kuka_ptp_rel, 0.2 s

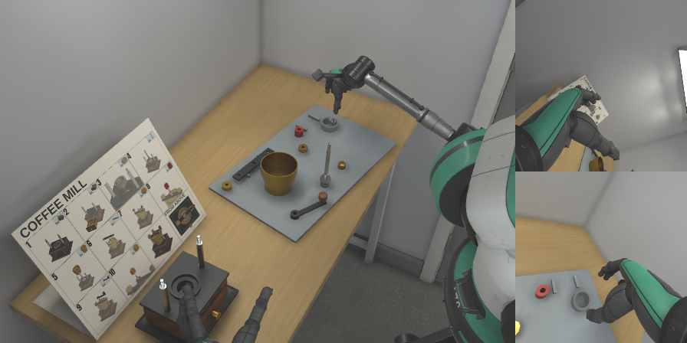R joints -25 51 59 85 25 -70 46, 243 -812 122, 6 -13 -99, 12 -98 13, 70, tips 15 4 125, 24 89 126, 7 89 126, -10 40 66, -22 39 60. L joints 27 23 -5 121 79 -51 71, 498 56 396, -4 -98 17, -99 6 12, 96, tips 15 12 123, 21 -106 124, 4 -106 125, -13 -107 122, -28 -104 102. Torso joints 249. Base. Camera 448 534 1096, 1 -73 -69, -100 -1 0

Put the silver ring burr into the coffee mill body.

R: PTP_REL {A1 3.44, A2 2.97, A3 -4.36, A4 -7.35, A5 1.19, A6 -1.79, A7 2.19}
L: PTP_REL {A1 0.00, A2 0.01, A3 0.02, A4 0.05, A5 0.00, A6 -0.01, A7 0.03}
